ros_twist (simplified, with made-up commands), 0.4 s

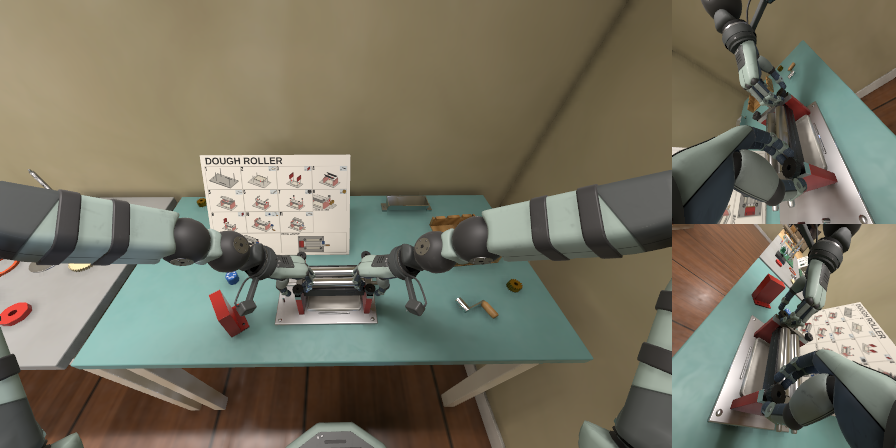R 422 -83 977, 0 -1 -100, 46 89 -1, 26, tips 13 20 104, 20 59 105, 5 59 105, -8 34 54. L 423 83 977, 1 1 -100, -39 92 0, 27, tips 12 -20 105, 20 -59 106, 6 -59 105, -8 -34 55. Base. Camera 134 0 1482, 70 -1 -71, -2 -100 0

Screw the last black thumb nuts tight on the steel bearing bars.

right_twist: {linear: {x: 0.002, y: -0.002, z: 0.000}, angular: {x: 0.01, y: -0.01, z: 1.74}}
right_gripper: {position: 0.026}
right_thumb: {thumb_x: 0.000, thumb_y: 0.000, thumb_z: 0.000}
right_index: {index_x: 0.000, index_y: 0.000, index_z: 0.000}
right_middle: {middle_x: 0.000, middle_y: 0.000, middle_z: 0.000}
right_ring: {ring_x: 0.000, ring_y: 0.000, ring_z: 0.003}
left_twist: {linear: {x: -0.003, y: 0.001, z: 0.000}, angular: {x: -0.02, y: 0.01, z: 1.74}}
left_gripper: {position: 0.027}
left_thumb: {thumb_x: 0.000, thumb_y: 0.000, thumb_z: 0.000}
left_index: {index_x: 0.000, index_y: 0.000, index_z: 0.000}
left_middle: {middle_x: 0.000, middle_y: 0.000, middle_z: 0.000}
left_ring: {ring_x: 0.000, ring_y: 0.000, ring_z: 0.000}
cmd_vel: {linear: {x: 0.000, y: 0.000}, angular: {z: 0.000}}
